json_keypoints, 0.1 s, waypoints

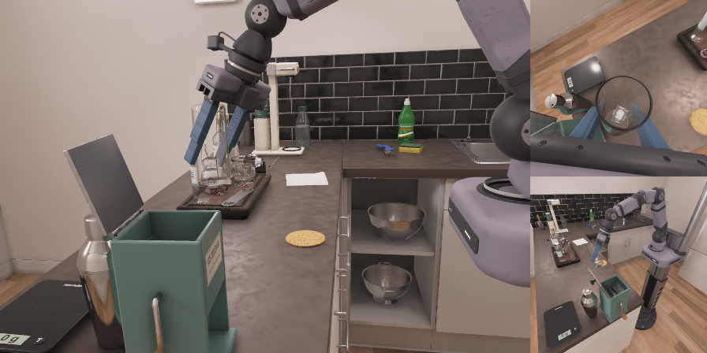R 594 -40 270, 46 -1 -89, -51 -82 -26, 61. Camera 331 728 445, 19 -95 -26, -98 -18 -4
{"arm": {"points": [539.4, -39.1, 376.6, 614.9, -6.8, 280.2, 573.4, -73.0, 259.5]}}

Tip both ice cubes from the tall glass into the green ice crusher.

{"arm": {"points": [538.3, -16.4, 390.8, 608.2, 14.8, 292.8, 573.5, -36.8, 273.3]}}
